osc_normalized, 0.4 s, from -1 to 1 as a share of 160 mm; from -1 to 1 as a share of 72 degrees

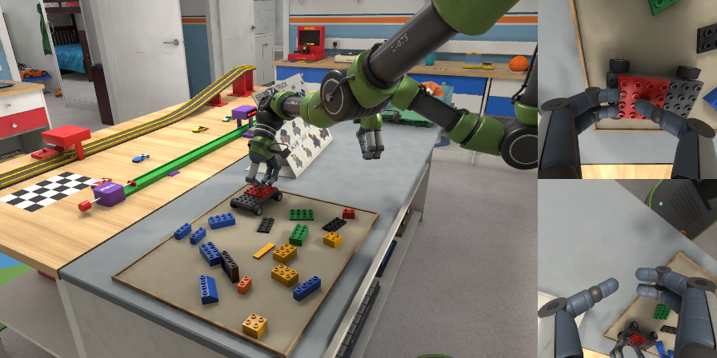R 453 -151 122, 0 0 -100, -77 64 0, 21, tips 0 -19 129, 12 18 130, -12 18 130. L 655 65 47, -1 0 -100, -13 99 1, 18, tips 0 18 129, 12 -17 131, -12 -17 131. Base. Camera -46 802 533, 62 -67 -41, -74 -67 -3

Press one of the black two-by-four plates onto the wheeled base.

[-0.018, 0.096, -0.029, 0.001, 0.001, 0.028, 0.67, 0.000, 0.000, 0.000, 0.000, 0.000, 0.000, 0.000, 0.000, 0.000, -0.027, 0.089, 0.192, -0.081, -0.206, 0.189, -0.05, 0.000, 0.161, 0.101, 0.000, -0.158, 0.100, 0.000, -0.158, 0.101, 0.000, 0.000, 0.000]
